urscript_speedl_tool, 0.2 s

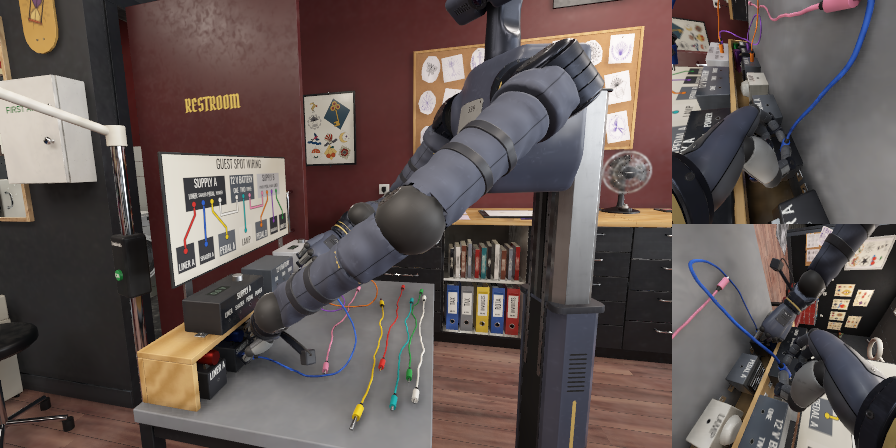R -93 271 858, -71 68 20, -27 0 -96, 2, tips 17 34 106, 19 57 108, 7 45 63, -11 43 57, -22 42 51. L -210 412 746, -67 73 16, -27 -3 -96, 1, tips 20 -35 106, 19 -57 108, 6 -45 63, -10 -43 56, -22 -42 51. Base. Camera 435, 0 16 99, 100 3 0

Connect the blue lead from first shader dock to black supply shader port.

speedl(in_tool([0.000, 0.000, 0.000, 0.00, 0.00, 0.00]), a=5) # right
rq_move(254) # right
set_thumb([0.000, 0.000, 0.000]) # right
set_index([0.000, 0.000, 0.000]) # right
set_middle([0.000, 0.000, 0.000]) # right
set_ring([0.000, 0.000, 0.000]) # right
set_little([0.000, 0.000, 0.000]) # right
speedl(in_tool([-0.001, 0.001, 0.000, 0.02, 0.01, -0.01]), a=5) # left
rq_move(255) # left
set_thumb([0.000, 0.000, 0.000]) # left
set_index([0.000, 0.000, 0.000]) # left
set_middle([0.000, 0.000, 0.000]) # left
set_ring([0.000, 0.000, 0.000]) # left
set_little([0.000, 0.000, 0.000]) # left
set_base([0.000, 0.000, 0.00])
